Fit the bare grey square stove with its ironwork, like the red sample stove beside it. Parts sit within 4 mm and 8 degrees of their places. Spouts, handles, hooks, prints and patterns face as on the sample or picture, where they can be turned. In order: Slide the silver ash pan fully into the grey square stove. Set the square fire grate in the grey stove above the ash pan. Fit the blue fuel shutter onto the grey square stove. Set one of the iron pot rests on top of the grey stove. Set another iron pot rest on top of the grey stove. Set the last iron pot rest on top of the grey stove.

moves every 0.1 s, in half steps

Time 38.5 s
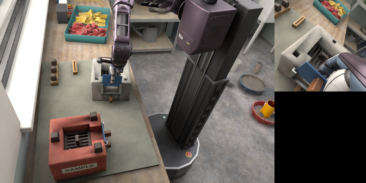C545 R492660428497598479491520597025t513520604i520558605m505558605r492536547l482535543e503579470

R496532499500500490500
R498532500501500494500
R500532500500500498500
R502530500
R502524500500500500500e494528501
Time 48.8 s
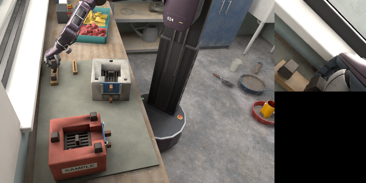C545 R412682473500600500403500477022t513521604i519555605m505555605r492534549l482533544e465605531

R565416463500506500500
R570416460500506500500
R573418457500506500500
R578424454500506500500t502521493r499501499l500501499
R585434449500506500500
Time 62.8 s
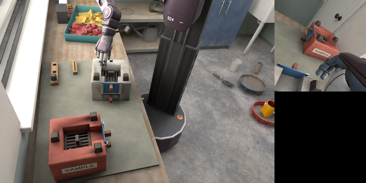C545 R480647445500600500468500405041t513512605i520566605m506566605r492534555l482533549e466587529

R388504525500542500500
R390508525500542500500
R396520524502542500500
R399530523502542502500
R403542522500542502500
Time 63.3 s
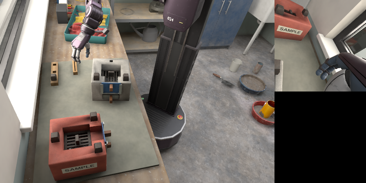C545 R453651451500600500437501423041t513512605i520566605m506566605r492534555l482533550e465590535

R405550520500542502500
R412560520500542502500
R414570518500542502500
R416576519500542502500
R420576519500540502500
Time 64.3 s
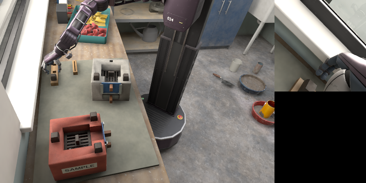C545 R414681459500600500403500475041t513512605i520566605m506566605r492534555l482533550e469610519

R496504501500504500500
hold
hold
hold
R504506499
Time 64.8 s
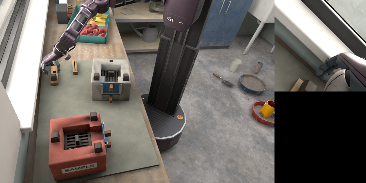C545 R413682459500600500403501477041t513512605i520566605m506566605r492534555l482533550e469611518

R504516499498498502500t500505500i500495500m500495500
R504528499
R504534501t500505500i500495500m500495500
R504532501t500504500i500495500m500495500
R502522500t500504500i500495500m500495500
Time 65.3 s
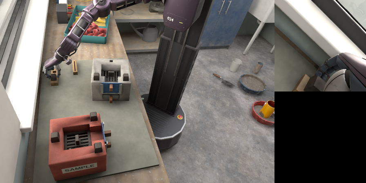C545 R413689459500600499403500476029t513518605i520559605m506559605r492534555l482533550e471615516

R502510500t500504500i500495500m500495500
Rt500504500i500494500m500495500
Rt500501500i500499500m500499500
Rt500509498i499496499m500496499r500500499l500500499
Rt501517495i499493497m499493497r500500498l501500498
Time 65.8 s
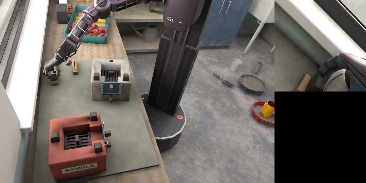C545 R413690459500600499403500476023t513520605i520556606m506556606r492534555l482533550e472616515

Rt502522493i499490497m499491496
Ri499490497m499491496r500500497l501500498
R504498501i499488497m500489496l501500498
Rr500500498
Rr500500498l500500498
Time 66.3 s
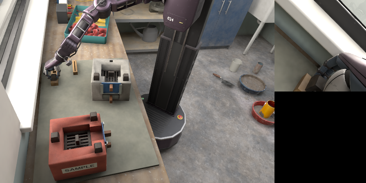C545 R414691459500600499403500476022t513521604i520556605m506556605r492533551l483533547e472616515

R502490500r500500498l500500498
R502478500
R506464501500498500500r499500498l500500498
R516452503500494500500e480456524
R527448506500486500500e477450540
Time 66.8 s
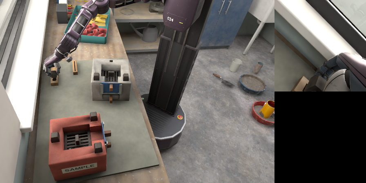C545 R415684459500600499404500473022t513521604i520555606m506556605r492533549l482533544e470612518

R543448509500476500500
R555448512500468500500t502521493r500501499l500501499
R562446516500462500500
R566444515500460500500
R568442515500460498500
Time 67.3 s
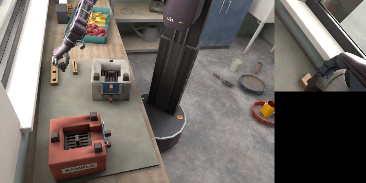C545 R428671462499600499415499447022t513521604i520555606m506556605r492534548l482534543e464600534

R569442513500460498500
R569442513500458500500
R567444513500458500500r500501499l500501499
R567444513500458500500
R569448513500460498500
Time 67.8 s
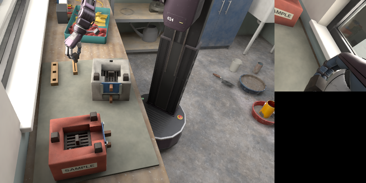C545 R444658466499600499439499421022t513521604i521555606m506556605r492535547l482535543e464595548

R571456513500460498500
R575468514500460498500t503521493r500501500
R581482516500458500500
R583496514500460500500
R587502515500460500500
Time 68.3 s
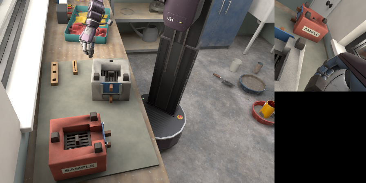C545 R463653469500600499469499405022t514521604i521555606m506556605r492536547l482535542e465594557

R585508514500460498500
R585512514500458498500e502502509
R581514514500460498500e502498502
R575514512500464500500
R563512512500472500500
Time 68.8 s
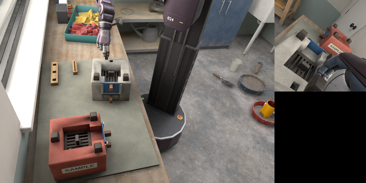C545 R482656473500600499501499400022t514521604i521555606m506556605r492536547l482535542e465594559

R543506507500480500500
R526502504500488498500
hold
R506500501
hold
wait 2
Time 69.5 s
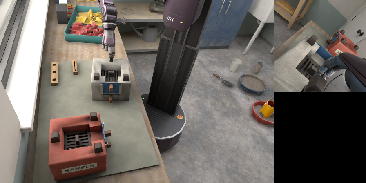C545 R487657474501600499508499400022t514521604i521555606m506556605r492536547l482535542e465595559

R501500494
R502502492
R502500492502498502500
R503500497
R504504499
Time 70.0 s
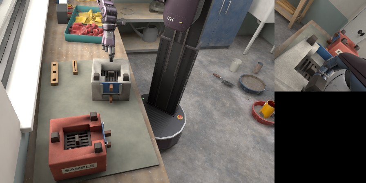C545 R487657473500600500509500400022t514521604i521555606m506556605r492536547l482535542e465594557

R504512501
R502516500
R502518500
R502522500
R504524501
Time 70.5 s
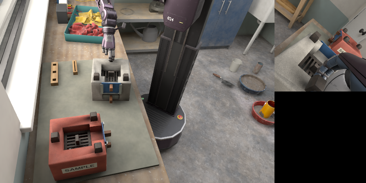C545 R487662473500600500509500400022t514521604i521555606m506556605r492536547l482535542e464596556

R502520498
R502512498
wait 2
R502504500t501516496i498491498m499492497
Rt500505499i499497499m500497499
R502502500t500499500i500501500m500501500
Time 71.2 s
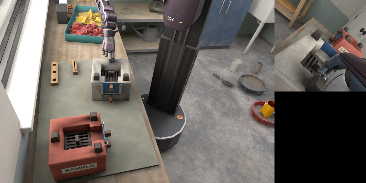C545 R487665473500600500509500400022t514521605i520556606m506555605r492536547l482535542e464597555

R502498500t500497500i501503500m500503500
R502486500t500496500i501505500m500505500
R506468501t500499500i500503500m500503500r500500501l500500501
R520442502t500493500i500508500m500508500r500498502
R536422506t500485500i499516500m500516500r500498505l501498504
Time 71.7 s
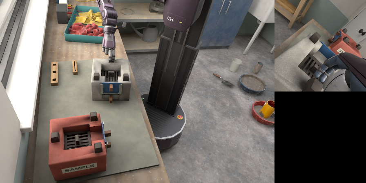C545 R488659473500600500509500400032t513517605i521561606m506561605r492535548l481535543e465595557

R549414511r500499504l500499503
R555416512t499491500r500500503l501499505e505468507
R547434510m499504500r500500502
R531458507l501499503
R516480503r500500502l500500501
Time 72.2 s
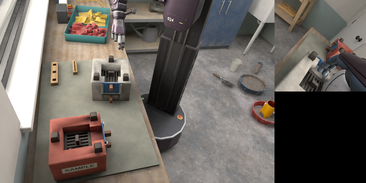C545 R498642476500600500509500400060t513503605i520575606m506576605r492534552l482533548e465589558

Rl500500501
R502498498r500500502l500500501
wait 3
R502500498
hold
R503500497
hold
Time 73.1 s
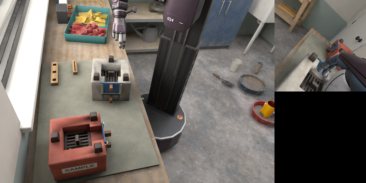C545 R499641476500600500509500400060t512503605i520576606m505576606r492534555l482533550e465589558

R502500498
hold
hold
hold
hold
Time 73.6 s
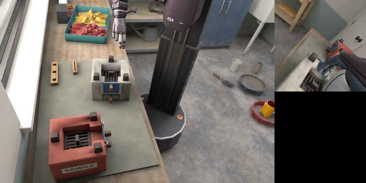C545 R499641476500600500509500400060t512503605i520576606m505576606r492534555l482533550e465589558

hold
hold
hold
hold
hold
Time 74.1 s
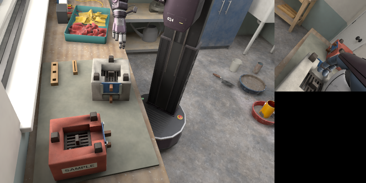C545 R499641476500600500509500400060t512503605i520576606m505576606r492534555l482533550e465589558

done
